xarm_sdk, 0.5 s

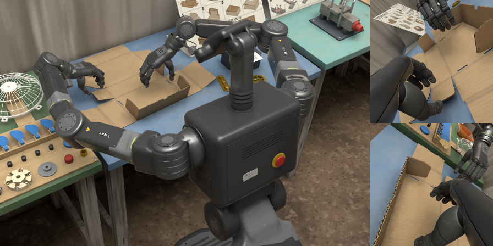R 533 -22 89, 0 2 -100, 16 99 2, 85, tips 15 -3 124, 21 96 125, 4 97 126, -12 98 122, -27 97 106. L 644 185 62, 2 -28 -96, -6 96 -28, 35, tips 15 -22 124, 21 -72 125, 4 -72 125, -13 -73 121, -28 -75 109. Base. Camera -655 684 1211, 59 -41 -69, -55 -84 3
right.set_servo_cartesian([533.0, -22.5, 89.1, 178.9, -0.1, 170.9])
right.set_gripper_position(752)
right.move_thumb(15.0, -3.3, 124.3)
right.move_index(21.4, 96.1, 125.4)
right.move_middle(3.9, 97.1, 125.6)
right.move_ring(-12.4, 97.6, 121.5)
right.move_little(-27.5, 97.4, 105.6)
left.set_servo_cartesian([644.4, 185.0, 61.6, -164.0, -0.1, -176.5])
left.set_gripper_position(312)
left.move_thumb(15.1, -21.7, 124.3)
left.move_index(21.0, -71.9, 125.3)
left.move_middle(4.1, -72.0, 125.2)
left.move_ring(-12.6, -72.9, 121.4)
left.move_little(-27.7, -74.7, 109.4)
base.move(0.0, 0.0, 0.0)

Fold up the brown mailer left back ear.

right.set_servo_cartesian([534.1, -21.8, 76.7, 179.0, -0.2, 178.4])
right.set_gripper_position(749)
right.move_thumb(15.2, -3.4, 124.3)
right.move_index(21.4, 96.3, 125.3)
right.move_middle(4.2, 97.5, 124.9)
right.move_ring(-12.4, 97.1, 121.9)
right.move_little(-27.4, 97.5, 105.6)
left.set_servo_cartesian([644.3, 185.0, 61.3, -164.0, -0.2, -176.5])
left.move_thumb(14.9, -21.5, 124.3)
left.move_index(20.5, -71.9, 125.6)
left.move_middle(4.1, -71.9, 125.1)
left.move_ring(-12.5, -72.4, 121.7)
left.move_little(-27.7, -73.9, 109.4)
base.move(-0.1, 0.0, 0.0)
